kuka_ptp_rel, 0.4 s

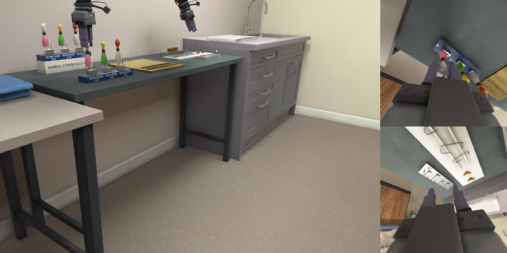R joints 90 67 -127 117 -81 -17 92, 261 -448 1002, -26 -31 -91, 77 -64 0, 45. L joints 4 75 -27 108 -72 -21 125, 322 457 971, 0 0 -100, 29 -96 0, 30. Torso joints 600. Base. Camera -564 1430 1099, 37 -86 -35, -91 -41 3

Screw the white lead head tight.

L: PTP_REL {A1 -2.13, A2 -0.94, A3 3.09, A4 -0.16, A5 -1.16, A6 -0.83, A7 36.08}
